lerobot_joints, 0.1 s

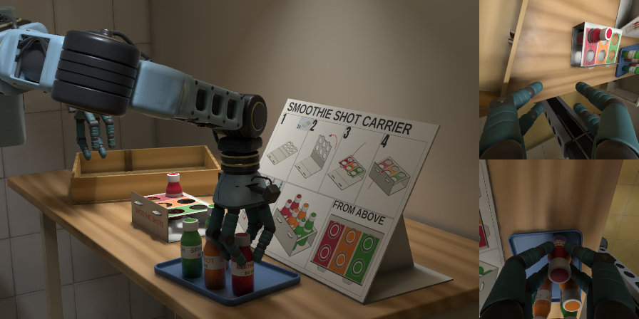R joints 105 89 -123 118 -98 73 25, 368 -386 73, 0 0 -100, -99 -10 0, 13, tips 19 -14 131, 19 15 131, -19 14 131, -19 -14 131. L joints 100 88 -111 129 -74 64 -55, 354 230 145, 1 -47 -88, 1 -88 47, 47, tips 19 31 131, 19 -32 131, -19 -31 132, -19 31 131. Torso joints 803. Base. Camera -201 -1397 471, 48 85 -21, 87 -49 -3
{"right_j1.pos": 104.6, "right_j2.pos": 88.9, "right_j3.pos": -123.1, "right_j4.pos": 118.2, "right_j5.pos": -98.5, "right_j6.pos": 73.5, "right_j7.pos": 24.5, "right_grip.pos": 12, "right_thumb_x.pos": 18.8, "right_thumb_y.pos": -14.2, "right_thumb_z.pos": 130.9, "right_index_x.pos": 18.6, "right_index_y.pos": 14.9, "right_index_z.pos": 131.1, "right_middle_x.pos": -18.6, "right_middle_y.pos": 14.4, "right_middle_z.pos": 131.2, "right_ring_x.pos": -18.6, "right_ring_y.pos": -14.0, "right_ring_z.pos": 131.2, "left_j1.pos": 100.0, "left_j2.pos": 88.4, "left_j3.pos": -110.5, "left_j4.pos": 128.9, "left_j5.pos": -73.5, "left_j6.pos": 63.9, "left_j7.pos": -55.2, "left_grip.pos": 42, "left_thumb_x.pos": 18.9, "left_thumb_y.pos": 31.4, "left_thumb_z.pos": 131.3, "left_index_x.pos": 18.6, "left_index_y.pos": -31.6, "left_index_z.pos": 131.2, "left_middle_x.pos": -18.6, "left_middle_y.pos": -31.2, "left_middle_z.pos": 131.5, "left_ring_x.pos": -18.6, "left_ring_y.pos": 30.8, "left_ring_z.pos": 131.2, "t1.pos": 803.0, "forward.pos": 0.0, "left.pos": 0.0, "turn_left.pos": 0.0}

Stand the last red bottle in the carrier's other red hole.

{"right_j1.pos": 104.9, "right_j2.pos": 89.2, "right_j3.pos": -122.7, "right_j4.pos": 118.4, "right_j5.pos": -98.3, "right_j6.pos": 74.1, "right_j7.pos": 24.5, "right_grip.pos": 0, "right_thumb_x.pos": 18.8, "right_thumb_y.pos": -4.3, "right_thumb_z.pos": 126.5, "right_index_x.pos": 18.6, "right_index_y.pos": 0.2, "right_index_z.pos": 124.2, "right_middle_x.pos": -18.6, "right_middle_y.pos": -0.4, "right_middle_z.pos": 124.2, "right_ring_x.pos": -18.6, "right_ring_y.pos": 0.8, "right_ring_z.pos": 124.3, "left_j1.pos": 100.0, "left_j2.pos": 88.4, "left_j3.pos": -110.5, "left_j4.pos": 128.9, "left_j5.pos": -73.5, "left_j6.pos": 63.9, "left_j7.pos": -55.3, "left_grip.pos": 42, "left_thumb_x.pos": 18.9, "left_thumb_y.pos": 31.4, "left_thumb_z.pos": 131.3, "left_index_x.pos": 18.6, "left_index_y.pos": -31.3, "left_index_z.pos": 131.2, "left_middle_x.pos": -18.6, "left_middle_y.pos": -31.7, "left_middle_z.pos": 131.4, "left_ring_x.pos": -18.6, "left_ring_y.pos": 31.1, "left_ring_z.pos": 131.3, "t1.pos": 803.0, "forward.pos": 0.0, "left.pos": 0.0, "turn_left.pos": 0.0}
